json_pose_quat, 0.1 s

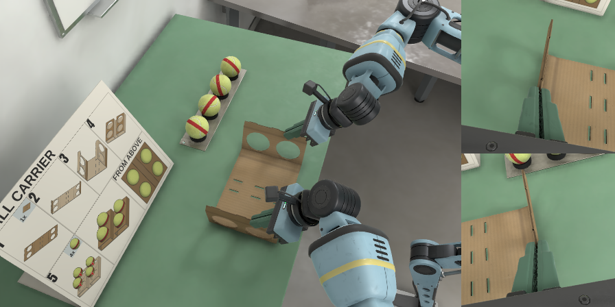R 608 -124 110, 64 -7 -76, -10 -99 1, 2. L 634 142 113, 65 -4 -76, -8 -100 -2, 2. Base. Camera 581 549 904, 16 -58 -80, -97 -26 -1
{"right": {"position": [0.608, -0.124, 0.110], "rotation": [0.023, 0.937, -0.045, 0.345], "gripper": 0.002}, "left": {"position": [0.634, 0.142, 0.113], "rotation": [0.005, 0.936, -0.043, 0.349], "gripper": 0.002}, "base": [0.000, 0.000, 0.000]}

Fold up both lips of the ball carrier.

{"right": {"position": [0.611, -0.101, 0.107], "rotation": [0.079, 0.937, -0.025, 0.338], "gripper": 0.000}, "left": {"position": [0.633, 0.119, 0.109], "rotation": [-0.050, 0.933, -0.064, 0.351], "gripper": 0.000}}
